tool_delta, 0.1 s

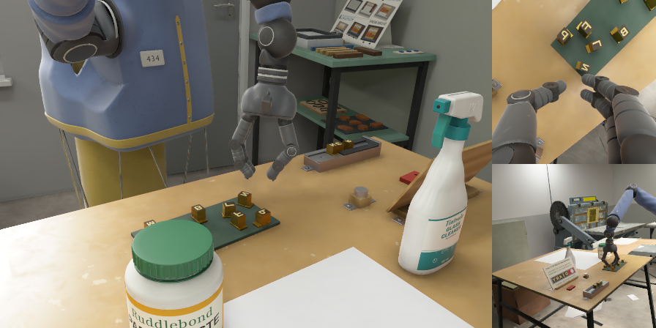R 40 380 822, -9 98 -18, -98 -5 20, 26, tips 0 -25 176, 15 23 178, -15 23 178. Base. Camera 456, 1 41 91, 100 -2 0

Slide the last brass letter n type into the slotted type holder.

R529518523494504493499t500501500i500500500m500500500 B500500500
